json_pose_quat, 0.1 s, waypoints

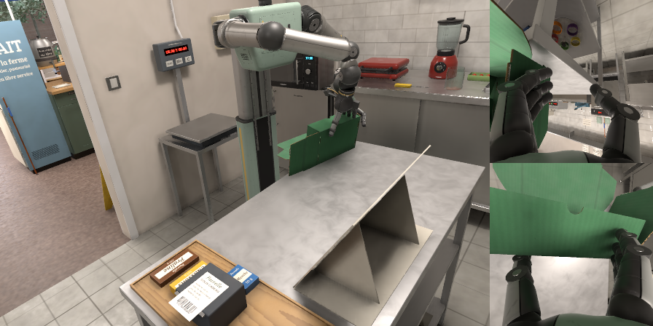R 495 18 1019, -32 18 -93, -22 94 25, 126, tips 0 -76 145, 23 74 146, 0 73 147, -23 75 146. L 398 232 925, 66 -27 -70, 37 93 -1, 60, tips 0 40 145, 23 -38 146, 0 -38 147, -23 -38 147. Base. Camera 1394 -991 1516, -78 45 -44, 55 83 -11
{"right": {"position": [0.495, 0.018, 1.019], "rotation": [0.149, 0.128, -0.974, -0.111], "gripper": 0.126, "thumb": [0.000, -0.076, 0.145], "index": [0.023, 0.074, 0.146], "middle": [0.000, 0.073, 0.147], "ring": [-0.023, 0.075, 0.146]}, "left": {"position": [0.398, 0.232, 0.925], "rotation": [0.379, 0.169, 0.907, -0.078], "gripper": 0.060, "thumb": [0.000, 0.040, 0.145], "index": [0.023, -0.038, 0.146], "middle": [0.000, -0.038, 0.147], "ring": [-0.023, -0.038, 0.147]}, "base": [0.000, 0.000, 0.000]}

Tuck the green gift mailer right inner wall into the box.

{"right": {"position": [0.493, 0.018, 1.012], "rotation": [0.154, 0.128, -0.975, -0.092], "index": [0.023, 0.073, 0.147], "ring": [-0.023, 0.061, 0.150]}, "left": {"position": [0.371, 0.175, 0.924], "rotation": [0.380, 0.197, 0.900, -0.084], "middle": [0.000, -0.037, 0.147], "ring": [-0.023, -0.040, 0.147]}}
